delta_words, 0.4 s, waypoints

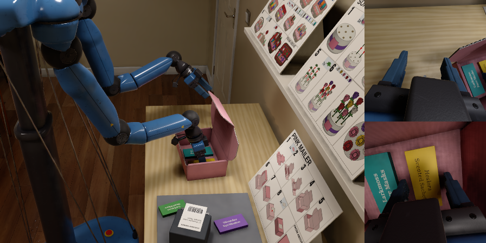R 98 1018 1283, 25 97 5, 19 0 -98, 68. L 130 848 1595, 72 67 -19, -24 -1 -97, 65. Base. Camera 1049, 1 54 84, 100 -1 0

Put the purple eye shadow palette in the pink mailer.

R right 8 up 97 near 48 tipaway 0 L right 0 B500500500
